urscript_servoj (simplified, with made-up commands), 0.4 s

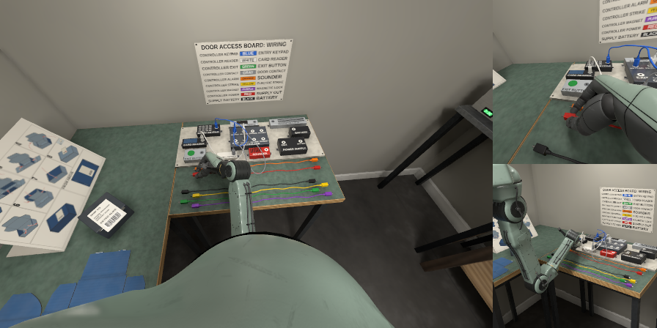R joints -19 5 115 33 -79 23, 502 328 891, -25 64 -73, 95 32 -4, 1, tips 20 42 149, 21 70 150, 8 54 75, -13 52 67. Torso joints 596. Base. Head 14 53. Camera 102 17 1568, 58 14 -80, 23 -97 0
servoj([-0.3383, 0.0921, 2.0152, 0.5786, -1.3783, 0.3968])
rq_move(253)
set_thumb([0.020, 0.042, 0.149])
set_index([0.021, 0.070, 0.150])
set_middle([0.008, 0.054, 0.075])
set_ring([-0.013, 0.052, 0.067])
set_torso([0.596])
set_base([0.000, 0.000, 0.0000])
set_head([0.2361, 0.9257])

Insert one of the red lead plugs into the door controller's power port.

servoj([-0.3752, 0.2268, 2.1492, 0.4391, -1.6306, 0.4243])
rq_move(255)
set_thumb([0.022, 0.056, 0.144])
set_index([0.023, 0.057, 0.146])
set_base([0.000, 0.000, -0.0002])
set_head([0.2337, 0.9260])
